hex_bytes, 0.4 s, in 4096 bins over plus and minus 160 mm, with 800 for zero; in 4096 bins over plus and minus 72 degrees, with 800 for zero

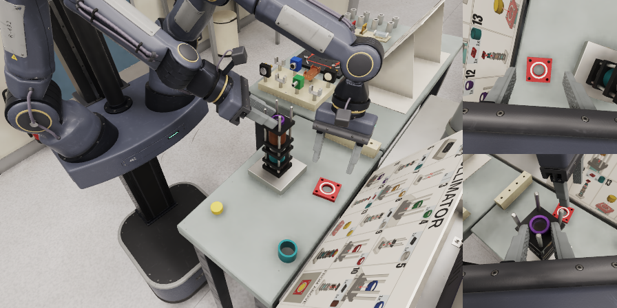R 44 437 526, 77 64 1, 1 0 -100, 30. L 175 515 454, -14 97 -22, -85 -1 52, 64. Base. Camera 630, -7 72 69, 100 9 0

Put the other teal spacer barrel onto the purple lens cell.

7E57FE7C6800800800BB18008008008008008006AA800800800
